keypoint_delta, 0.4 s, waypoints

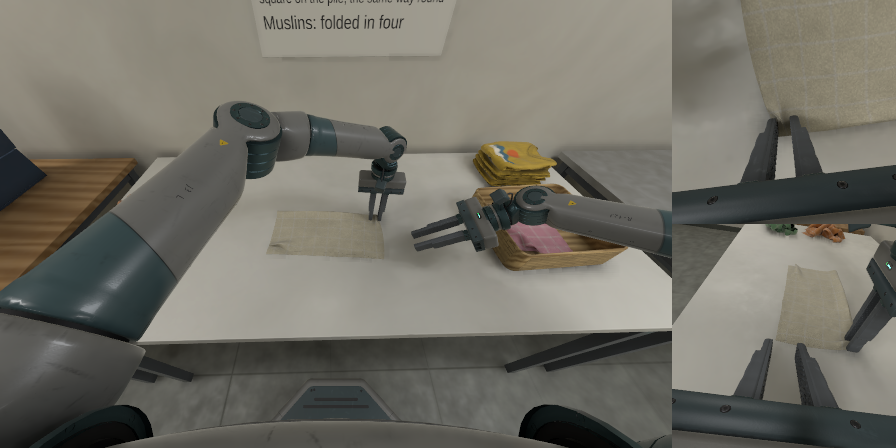R 220 497 375, -85 53 3, 4 0 100, 32. L 129 560 523, 0 100 0, -100 0 9, 18. Base. Head 0 49. Camera 574, 0 75 66, 100 0 0

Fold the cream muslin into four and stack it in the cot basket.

R500500500 L496501500507500500492500501 B500500500 E500499
